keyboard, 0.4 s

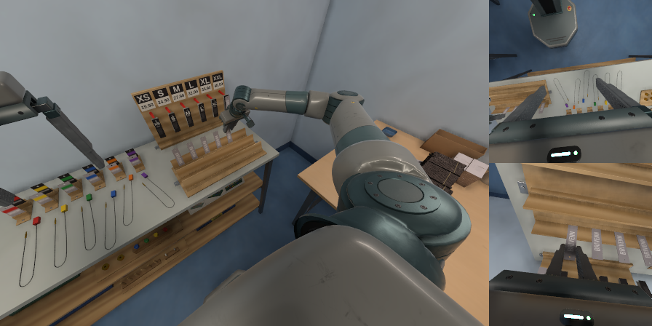R -84 522 689, -30 86 42, -81 0 -59, 27. L -354 248 179, 0 100 0, -80 0 -60, 128. Base. Camera 620, 0 75 66, 100 0 0

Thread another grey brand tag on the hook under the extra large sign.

R> a14 r68 w20 i1 j1 x3
